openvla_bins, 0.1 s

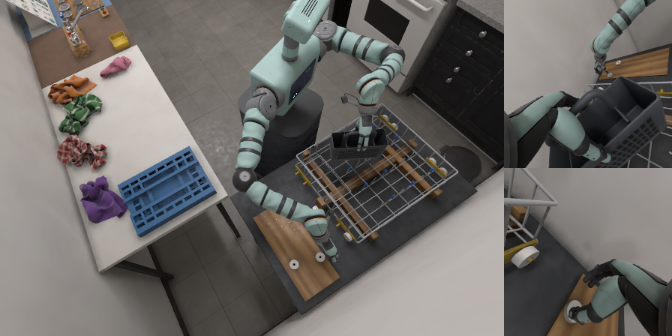R 299 326 1105, 11 43 90, 49 76 -42, 45, tips 13 10 105, 20 68 105, 6 68 105. L 408 -110 1071, 9 44 89, -2 -90 44, 72, tips 12 3 105, 20 -84 106, 6 -81 105. Base. Camera 2101, -10 -44 -89

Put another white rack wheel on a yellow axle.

126 129 128 121 117 132 145 128 128 128 128 128 128 128 128 128 128 128 128 128 128 128 181 128 128 128 128 128 128 128 128 128 128 128 128
